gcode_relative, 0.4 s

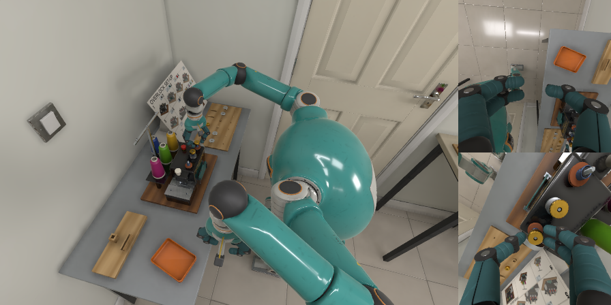R 499 -21 185, 1 0 -100, 74 68 0, 28, tips 0 -23 146, 12 22 146, -12 22 146. L 233 412 313, 1 0 -100, 100 8 1, 30, tips 0 24 129, 12 -23 131, -12 -23 131. Base. Camera 179 618 918, 17 -64 -75, -95 -30 4

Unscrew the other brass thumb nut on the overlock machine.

T1 G91 G1 X0.7 Y1.3 Z-0.1 A0.3 B-0.2 C-47.5 S28.2
T2 G91 G1 X0.0 Y0.0 Z0.0 A0.0 B0.0 C0.0 S29.6
